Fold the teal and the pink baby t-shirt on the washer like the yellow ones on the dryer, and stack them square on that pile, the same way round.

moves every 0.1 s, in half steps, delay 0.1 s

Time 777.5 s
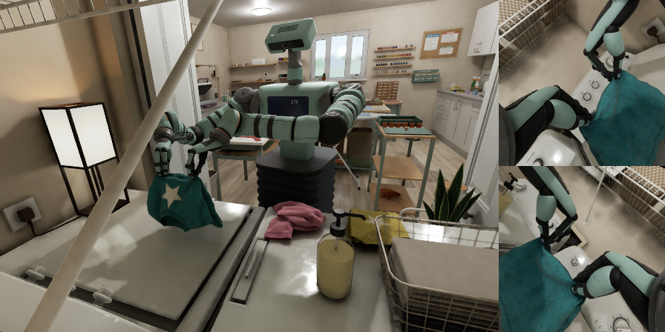C520 R433566416502591459505459409000t513533605i517545606m504546605e433563522 L457566408474591469562541567000t510463604i518461605m503451605e555539415

hold
hold
hold
hold
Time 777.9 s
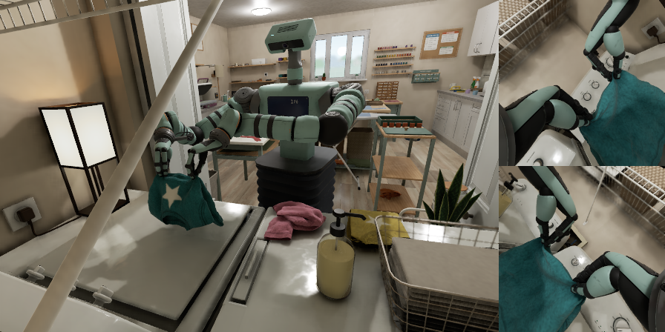C520 R433566416502591459505459409000t513533605i517545606m504546605e433563522 L457566408474591469562541567000t510463604i518461605m503451605e555539415

hold
hold
hold
hold
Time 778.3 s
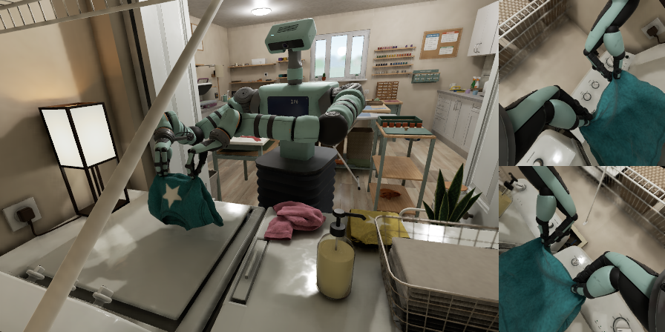C520 R433566416502591459505459409000t513533605i517545606m504546605e433563522 L457566408474591469562541567000t510463604i518461605m503451605e555539415

hold
hold
hold
hold
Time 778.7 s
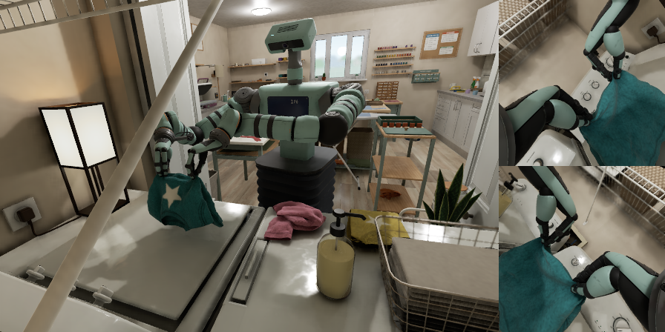C520 R433566416502591459505459409000t513533605i517545606m504546605e433563522 L457566408474591469562541567000t510463604i518461605m503451605e555539415

hold
hold
hold
R504506502 L504506502
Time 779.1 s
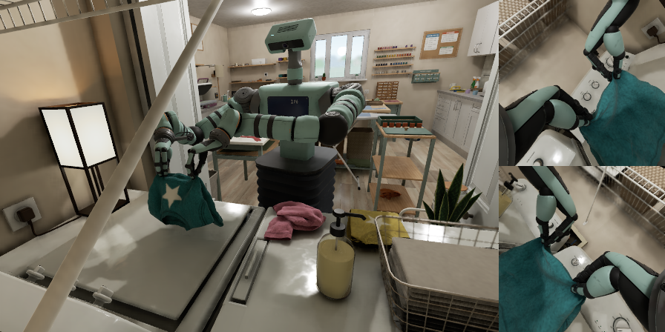C520 R433566416502591459505459409000t513533605i517545606m504546605e433563522 L457566408474591469562541567000t510463604i518461605m503451605e555539415

R504516502 L504518502
R501522502 L502524503
R501526502502500499500 L502526503
R505530504 L504530502502502499500e501510502
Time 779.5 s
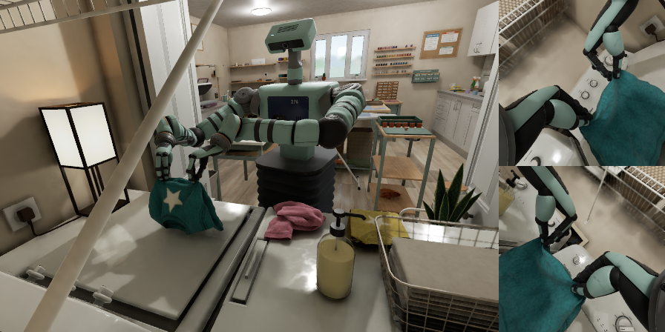C520 R433570416502591459505459409000t513533605i517545606m504546605e434565523 L457570409474591469562541567000t510463604i518461605m503451605e555541416

R505532504 L505534504e501512502
R503534505501500502500 L506536505e502520503
R503536508 L505536507501500502500e501520504
R504536509502500499500 L506536508
